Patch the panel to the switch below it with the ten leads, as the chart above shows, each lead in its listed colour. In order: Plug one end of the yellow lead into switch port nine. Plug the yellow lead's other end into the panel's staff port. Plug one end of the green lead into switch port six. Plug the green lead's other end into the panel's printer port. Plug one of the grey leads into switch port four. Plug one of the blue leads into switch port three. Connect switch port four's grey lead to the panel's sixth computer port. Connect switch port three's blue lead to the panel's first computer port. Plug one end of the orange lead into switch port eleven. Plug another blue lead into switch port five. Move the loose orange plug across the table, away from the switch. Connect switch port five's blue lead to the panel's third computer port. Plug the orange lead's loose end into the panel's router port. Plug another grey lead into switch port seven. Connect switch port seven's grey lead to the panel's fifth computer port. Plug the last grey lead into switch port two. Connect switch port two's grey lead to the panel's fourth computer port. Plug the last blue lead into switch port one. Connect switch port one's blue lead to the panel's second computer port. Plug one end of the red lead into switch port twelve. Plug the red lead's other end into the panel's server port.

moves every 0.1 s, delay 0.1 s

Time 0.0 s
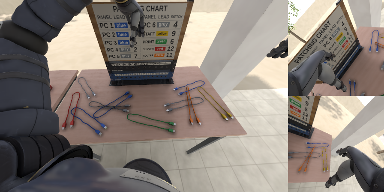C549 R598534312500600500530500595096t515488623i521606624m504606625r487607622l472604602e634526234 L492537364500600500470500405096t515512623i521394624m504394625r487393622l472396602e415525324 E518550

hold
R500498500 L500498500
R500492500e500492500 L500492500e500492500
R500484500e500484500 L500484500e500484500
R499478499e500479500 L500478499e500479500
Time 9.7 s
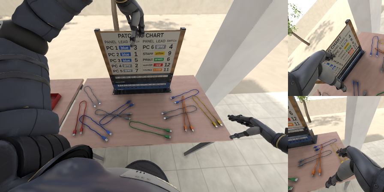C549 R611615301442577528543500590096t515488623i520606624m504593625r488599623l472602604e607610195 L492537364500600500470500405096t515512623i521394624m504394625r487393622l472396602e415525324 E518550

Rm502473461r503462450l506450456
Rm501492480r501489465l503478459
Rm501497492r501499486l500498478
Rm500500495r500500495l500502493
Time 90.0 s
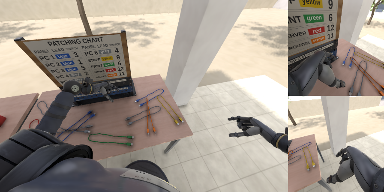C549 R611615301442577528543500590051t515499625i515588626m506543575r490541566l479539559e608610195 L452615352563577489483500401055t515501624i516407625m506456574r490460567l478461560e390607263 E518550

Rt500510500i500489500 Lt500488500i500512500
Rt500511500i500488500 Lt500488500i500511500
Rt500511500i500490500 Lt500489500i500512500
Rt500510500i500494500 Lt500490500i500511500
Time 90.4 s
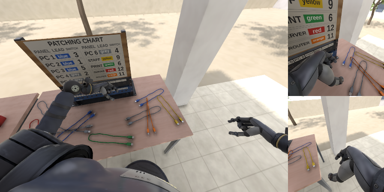C549 R611615301442577528543500590032t515512625i515574626m506543575r490541566l479539559e608610195 L452615352563577489483500401034t515487625i516421626m506456574r490460567l478461560e390607263 E518550

Rt500509500i500496500 Lt500491500i500505500
Rt500501500i500495499 Lt500501500i500503500
Rt501513497i502483496m500500498r500500498l500501499 Lt501488497i501516496m500500499r500499498l500500498
Rt500504500i499500500m500501500r500499500l501500500 Lt500497500i499502500m500500501r500500499l501500500
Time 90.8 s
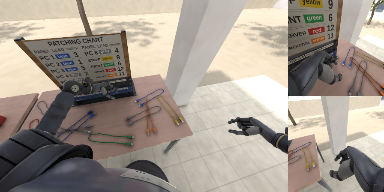C549 R611615301442577528543500590020t515520625i515568625m506543574r490541566l479539559e608610195 L452615352563577489483500401022t515480625i516429626m506456574r490460566l478461560e390607263 E518550

Rt501511498i501493498m500500499r500500499l500500499 Lt501485497i501512497m500500499r500500499l501500499
Rt499498501i499509502m500500501r500500501l500500501 Lt499502501i499493502m500500501r500500501l500500501
hold
L506501499500501500500
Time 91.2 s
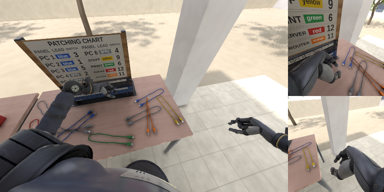C549 R611615301442577528543500590011t516528624i516564625m506544574r490540566l478539559e608610195 L452615352563577489483500401010t516471623i516436625m506456574r490460566l479461559e390607263 E518550

L522505498500503500500
L537510496500506499500
L547512496500510499500t500501500
L552513496500512499500
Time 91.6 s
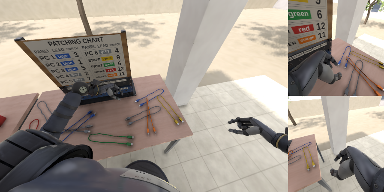C549 R611615301442577528543500590016t515525624i515569626m506543574r490540566l478539560e608610195 L464618351563576485477500403017t515475624i515431626m506456574r490460566l478461560e393609266 E518550

L553514495500513499500
L553514495500514499500
L553513495500515499500e532514525
L554513495499514499500
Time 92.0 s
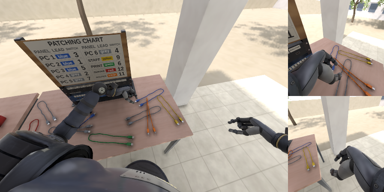C549 R611615301442577528543500590016t515525624i515569626m506543574r490540566l478539560e608610195 L487624348559575472457500410017t515476624i515431626m506456574r490460566l478461560e402613277 E518550

L554513495499514499500
L553514495500514499500
L553514495500514499500
L553513495499513499500
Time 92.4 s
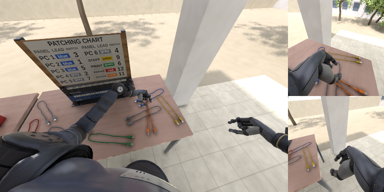C549 R611615301442577528543500590016t515525624i515569626m506543574r490540566l478539560e608610195 L510630346552574458438500422017t515476624i515431626m506456574r490460566l478461560e417618288 E518550

L553513495499513499500
L554515494500514499500
L554515493500514499500
L553516493499514499500
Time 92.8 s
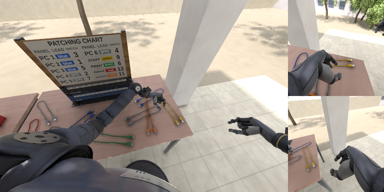C549 R611615301442577528543500590016t515525624i515569626m506543574r490540566l478539560e608610195 L534636343543573447423500437017t515476624i515431626m506456574r490460566l478461560e437618297 E518550

L552518493499514499500e545486520
L549519493500511499500e544484516
L543522492500507500500e541489506
L535523490500503500500
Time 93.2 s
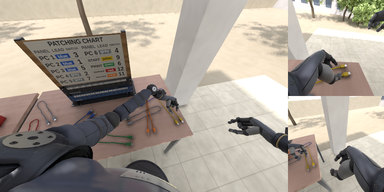C549 R611615301442577528543500590016t515525624i515569626m506543574r490540566l478539560e607610195 L555645340533572438412500453017t515476624i515431626m506456574r490460566l478461560e457613305 E518550

L521520492
L509514495
L502507498
hold
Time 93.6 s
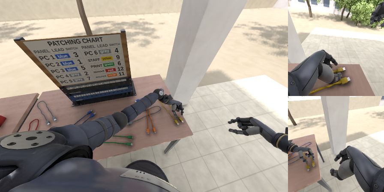C549 R611615301442577528543500590016t515525624i515569626m506543574r490540566l478539560e607610195 L564652337532572438411500454017t515476624i515431626m506456574r490460566l478461560e468612305 E518550

hold
L507511496
L513521492e513498497
L511521493500499500500e509497500
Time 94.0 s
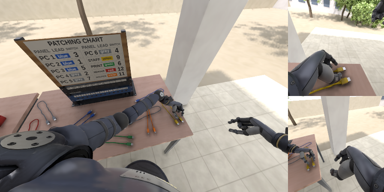C549 R611615301442577528543500590016t515525624i515569626m506543574r490540566l478539560e608610195 L566655336532571438411500454017t515476624i515431626m506456574r490460566l478461560e469612304 E518550

L504516497e502497502
L500509499e500498502
hold
Li499498500
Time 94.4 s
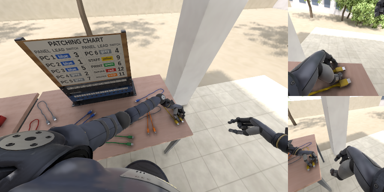C549 R611615301442577528543500590016t515525624i515569626m506543574r490540566l478539560e608610195 L568660335533571438412501453017t516476624i516432626m506456574r490460566l478461560e472610305 E518550

L499506499t498500500
Lt498496500i499504500
L498504499
L498502499t498495500i499505500
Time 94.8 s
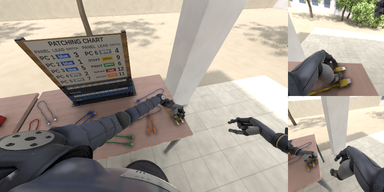C549 R611615301442577528543500590016t515525624i515569626m506543574r490540566l478539560e608610195 L568660335533571438412501453016t516475624i516432626m506456574r490460566l478461560e472610305 E518550

L498502499t499495500i500507499
Li500507499
Lt499496500i500506500
Lt499495500i501504500
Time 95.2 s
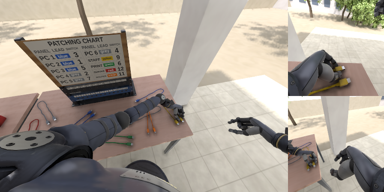C549 R611615301442577528543500590016t515525624i515569626m506543574r490540566l478539560e608610195 L568660335533572438412500453008t516470625i515439625m506456574r490460566l478461560e471611305 E518550

Lt499495500i501505500
Lt499496499i501505499
L499500500t499488496i501512496m500500498r500500498l501500498
L495490500500499500500t500480493i503519492m500500497r500500497
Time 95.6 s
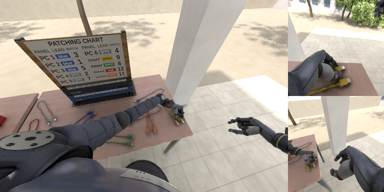C549 R611615301442577528543500590016t515525624i515569626m506543574r490540566l478539560e608610195 L568660335533572438412500453005t517469625i516441626m506456574r490460566l478461560e471611305 E518550

L489480502500496500500t501481493m500500497l501500497
L481479504501490500500t501489496i502511496m500500497r500500497
L476482505501484500500t501491497i502508497m500500497r500500497l501500498
L473486504500481500500t501490497i502510496m500500497r500500497l501500498
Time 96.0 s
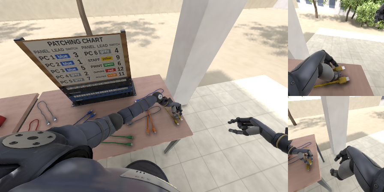C549 R611615301442577528543500590016t515525624i515569626m506543574r490540566l478539560e607610195 L562653336539573443417500444004t516468624i516442625m506456571r490460563l479461556e461614304 E518550

L473488504500481500500t501491498i501509497m500500497r500500497l500500498
L473491504500481500500t501489497i501511496m500500497l500500498
L472492504499481500500t502486496i502513496m500500497r500499497l500500498
L472493504499481500500t502484495i503515495m500500497l500499498
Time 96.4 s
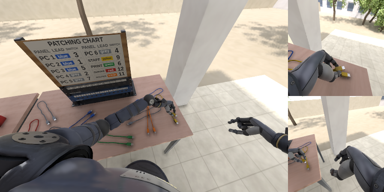C549 R611615301442577528543500590016t515525624i515569626m506543574r490540566l478539560e607610195 L551648338553573457437500422005t516468624i516442625m506456567r490460559l479461554e444619297 E518550

L472494504500481500500t501491497i501509497m500500497r500499498l500499498
L472495504500481501500t501489497i501511496m500500497
L472496504500481501500t501487496i501513495m500499498r499499499l500499499
L472496505500481500500t502484495i503515494
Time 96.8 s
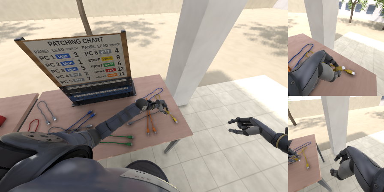C549 R611615301442577528543500590016t515525624i515569626m506543574r490540566l478539560e608610195 L539645341563573474462500407005t516468624i516442625m506456563r490459557l479460552e434624286 E518550

L473496504500481500500t502482494i503517493r500499499l500499499
L473497504500481501500t502480493i503518492r500499499
L473497504500480501500t503479493i503519492
L474498504500480501500t503479492r500499499
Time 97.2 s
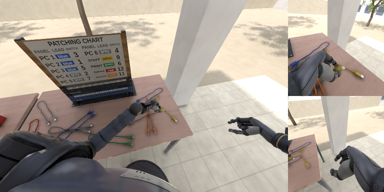C549 R611615301442577528543500590016t515525624i515569626m506543574r490540566l478539560e608610195 L526643343568573493490500400004t516468624i516443625m506455563r490458556l478458551e431628273 E518550

L474498503500481501500
L474498504500481501500e506504474
L474498504500481501500e500502482
L474499504500481501500t502483494i502517493e499501487
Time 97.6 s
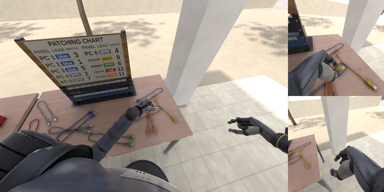C549 R611615301442577528543500590016t515525624i515569626m506543574r490540566l478539560e607610195 L514642346566574513520500402004t516467624i517442625m506455563r490457556l478458551e434631260 E518550

L474498504500481500500t503481493i503519492e498500490
L475497504500481500500t503480493i503520492e500500492
L475498504499481501500t502486496i501514495e499500496
L475499505499481501500t502484495i500516493e500500498
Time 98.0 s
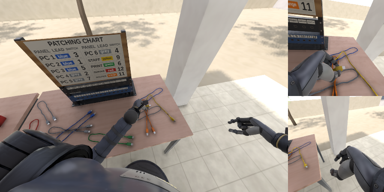C549 R611615301442577528543500590016t515525624i515569626m506543574r490540566l478539560e608610195 L503641348559574531547500412004t516467624i517442625m506455563r490457556l478458551e433631255 E518550

L474499505500480501500t502486496i502514495e499500501
L475499505500480501500t501491498i501509497e500500502
L475498505500481500500i501508497e500500506
L475498506499481500500e504501504
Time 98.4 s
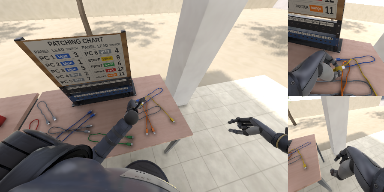C549 R611615301442577528543500590016t515525624i515569626m506543574r490540566l478539560e608610195 L491641351547575547571500430005t517468624i516442625m506455563r490457556l478458551e433631255 E518550

L475498506499481501500e505501507
L475499506499481501500t502489496i502511496e503500510
L475499506500481501500t501491497i501509497e505500510
L475499506500480500500e503500513
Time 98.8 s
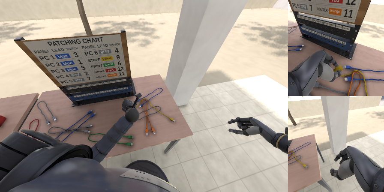C549 R611615301442577528543500590016t515525624i515569626m506543574r490540566l478539560e607610195 L479640353531575558588500453005t518468624i516441625m506455563r490457556l478458551e434631258 E518550

L475499507499480500500e504499515
L475499508499481501500e509500512
L476500508499481501500e514501509
L476500507500481500500e515501510
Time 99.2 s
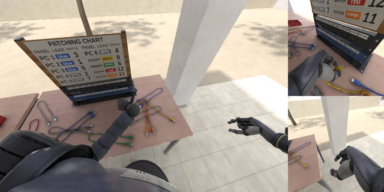C549 R611615301442577528543500590016t515525624i515569626m506543574r490540566l478539560e608610195 L467640357513576564598500481005t518468624i516441625m506455563r490457556l478458551e436631263 E518550

L476499508500481500500e515500512
L476500509499481500500e515499514
L475501510499481500500e513498516
L471502513499484500500e506497515
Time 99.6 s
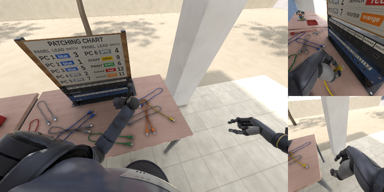C549 R611615301442577528543500590016t515525624i515569626m506543574r490540566l478539560e608610195 L456640360494576564600499510005t518468624i516441625m506455563r490457556l478458551e442631268 E518550

L468504517500488501500e499496515
L469507521500493501500e493496514
L473509523500498500500
L483506519t499490498i502510497
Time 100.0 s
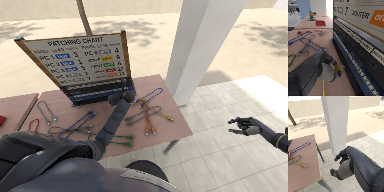C549 R611615301442577528543500590016t515525624i515569626m506543574r490540566l478539560e608610195 L442642368484577562597500525005t518468624i516441625m506455563r490457556l478458551e442629275 E518550

L493502513t499488497i502513496
L499500507t499490497i502510496
L500499503t499491497i502510497
L500499501
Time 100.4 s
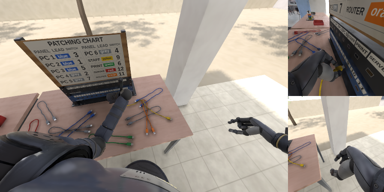C549 R611615301442577528543500590016t515525624i515569626m506543574r490540566l478539560e607610195 L439643373484577562597500525005t518468624i516442625m506455563r490457556l478458551e441628278 E518550

Li501509497
hold
L500500500
hold
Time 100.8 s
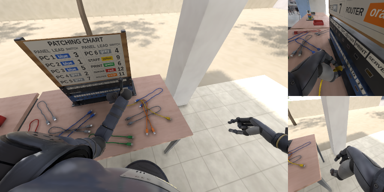C549 R611615301442577528543500590016t515525624i515569626m506543574r490540566l478539560e608610195 L439643373484577562597500525005t517468624i516441625m506455563r490457556l478458551e441628278 E518550

hold
L501499500
L501498500
hold
L500499501
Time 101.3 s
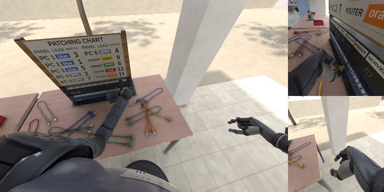C549 R611615301442577528543500590016t515525624i515569626m506543574r490540566l478539560e608610195 L439643373484577562597500525005t517468624i516441625m506455563r490457556l478458551e441628278 E518550

L500500503
L499500504
L499500505
L498500506
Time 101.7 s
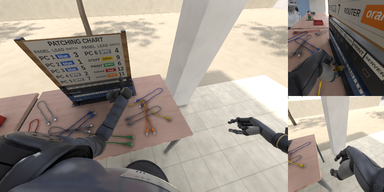C549 R611615301442577528543500590016t515525624i515569626m506543574r490540566l478539560e608610195 L439643375484577562597500524005t517468624i516441625m506455563r490457556l478458551e442628279 E518550

L498500506
L498499507t500489497i502512496
Lt500487496i502514495
Lt501485495i503516494
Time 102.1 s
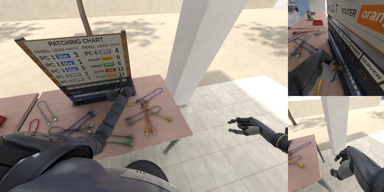C549 R611615301442577528543500590016t515525624i515569626m506543574r490540566l478539560e607610195 L439642377484577562597500525005t515467624i516441625m506455563r490457556l478458551e442627281 E518550

Lt502483495i503518493
Lt503481494i504520492
Lt502485495i503516494
L500501502t500495498i500506498
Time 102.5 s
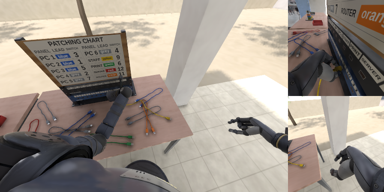C549 R611615301442577528543500590016t515525624i515569626m506543574r490540566l478539560e607610195 L438642377484577562597500525004t516466624i518441625m506455563r490457556l478458551e442627282 E518550

L500500501t499501500i498500500
Lt500502500i499498500
L501501499t500502500i500498500
L502503492501500500500
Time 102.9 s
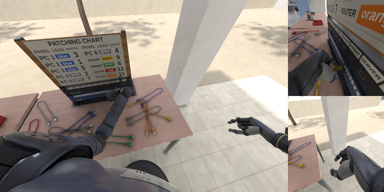C549 R611615301442577528543500590016t515525624i515569626m506543574r490540566l478539560e608610195 L439642377484577562597500525007t515469624i516439626m506455563r490457556l478458551e442627281 E518550

L503504485t500501500
L502503488501500500500t500499500
Lt500499500i499498500m500501503r500502502l500501502
Lt500500501r500501503l500501503
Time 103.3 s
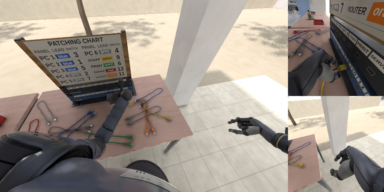C549 R611615301442577528543500590016t515525624i515569626m506543574r490540566l478539560e608610195 L440644372484576564597499525008t515469624i516439625m506455563r490457556l478458551e442628277 E518550

Lt500501500m500501507r500502507l501502506
Lt500501500i500499500m500500504l500500504
Lm500500503l500500502
Lt500495500i501506500m500500506r500500504l501501504
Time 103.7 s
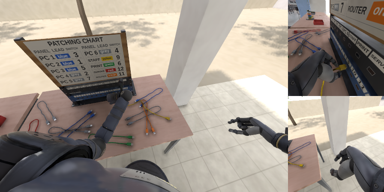C549 R611615301442577528543500590016t515525624i515569626m506543574r490540566l478539560e608610195 L440644372484576563597500525009t515470624i515436626m507456569r490460562l478460556e442628277 E518550

Lt500495500i500505500
L499500501i500506500
Lt500496500i501506500l500500501
Lt500496500i501506500
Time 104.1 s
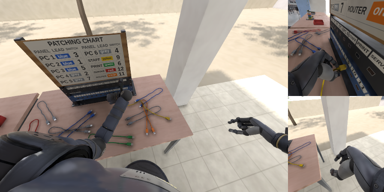C549 R611615301442577528543500590016t515525624i515569626m506543574r490540566l478539560e608610195 L439644373484576563597500525002t515466624i516442626m507456574r490460566l479461560e442628277 E518550

Lt500495500i500501500
Lt501495499i501507498
Lt502486495i503516494m500500497r500500498l500500498
L500500502t503478491i505525489r500500497l501500497
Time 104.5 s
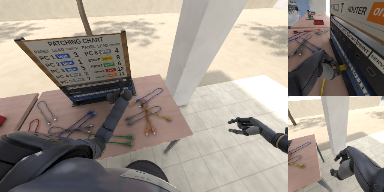C549 R611615301442577528543500590016t515525624i515569626m506543574r490540566l478539560e608610195 L439644373484576563597500525000t514464625i516444626m507456574r490460566l479461560e442628277 E518550

L500499505t503475489i505527487m500500497
L499499509m500500497r500500497l501499497
L499499513m500500497r500500497
L499498516m500500497l500500498e499496512
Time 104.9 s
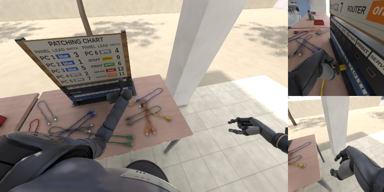C549 R611615302442577528543500590016t515525624i515569626m506543574r490540566l478539560e608610196 L439644374484576563597500525000t513460623i516446626m507456570r490460562l479461556e442628279 E518550

L500498517m500500497r500500497l500500498e498496512
L499498516
Lm500500497r500499497l500499498
hold
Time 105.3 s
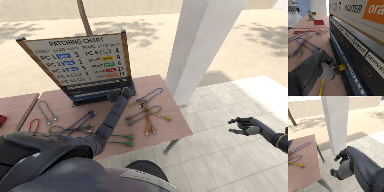C549 R611615302442576528543500590016t515525624i515569626m506543574r490540566l478539560e607610197 L439644376484577562597500526000t513460623i516446626m507456567r491460559l479460554e442627282 E518550

Lm500500497r499499498l500499498
hold
L499497510t504481492i504523490
L499497502t503494497i501508496m500501503r500500503l501501503
L500496497t502509500i499491499m500501507r500499505l500501504
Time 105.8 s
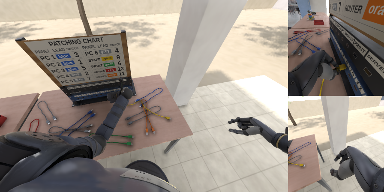C549 R611615302442576528543500590016t515525624i515569626m506543574r490540566l478539560e608610196 L439644375484577562597500526000t513461623i516446626m507456564r490459557l478459552e442628281 E518550

L501494495t502514501i499484500m500500506r500501507l500501507
L504488490501502501500t501515501i499483500m500500503l500501505
L509483482500505500500t500509501i499490501m500500502r500500502
L513483479500510500500t500503500i500497500m499500502r500500502
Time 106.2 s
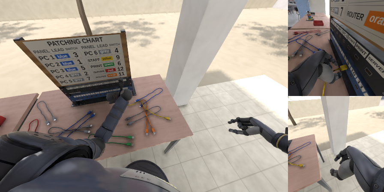C549 R611615301442577528543500590016t515525624i515569626m506543574r490540566l478539560e608610195 L440640371485576564597500523017t515475624i515431625m507457570r490460564l478461559e441628277 E518550

L517487481501515500500i500501500r500500502
L520491483501518500500m500500502e483501481
L523493484500519500500m500500502e483500483
L525496486500519500500m500500502e485500484
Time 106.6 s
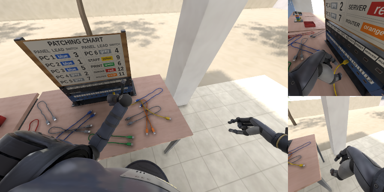C549 R611615301442577528543500590016t515525624i515569626m506543574r490540566l478539560e608610195 L449635363500575566600500500018t515476624i515430625m506457572r490460566l478461559e436630269 E518550

L525499488501519500500e485499486
L526500489501519500500e485498487
L526501489500519500500e486498489
L526501490500519499500e485497492
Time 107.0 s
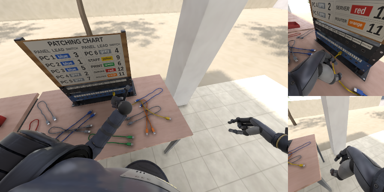C549 R611615301442577528543500590016t515525624i515569626m506543574r490540566l478539560e608610195 L461634357519575564596500471018t515476624i515430625m506457574r490460566l478461559e429629263 E518550

L526502490500519499500e485497494
L526503491501519500500e485496495
L527504492501519500500e486495497
L527503492500519499500e486495500
